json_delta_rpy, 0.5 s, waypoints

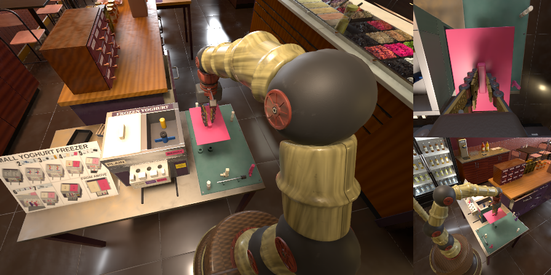R 554 59 298, 0 0 -100, 1 -100 0, 17. Base. Camera 48 176 888, 57 -12 -81, -21 -98 0

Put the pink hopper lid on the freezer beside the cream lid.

{"arm": {"position": {"x": 5.0, "y": 111.3, "z": 51.4}, "rotation": {"roll": 0.2, "pitch": 0.0, "yaw": -0.5}, "grip": 0.00}, "base": {"forward": 0.1, "left": 0.0, "turn_left": 0.0}}
